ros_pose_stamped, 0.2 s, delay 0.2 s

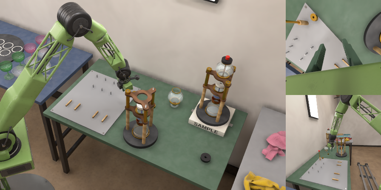R 800 184 124, 17 14 -98, 19 -98 -10, 51. Base. Camera 293 -1223 1556, 29 66 -69, 93 -37 4
pose: {position: {x: 0.8001, y: 0.1841, z: 0.1242}, orientation: {x: -0.990, y: -0.090, z: -0.089, w: 0.060}}
gripper: {position: 0.0513}
base: {forward: 0.0000, left: 0.0000, turn_left: 0.000}

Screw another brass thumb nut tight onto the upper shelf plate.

pose: {position: {x: 0.8300, y: 0.2177, z: 0.0941}, orientation: {x: -0.964, y: -0.244, z: -0.089, w: 0.061}}
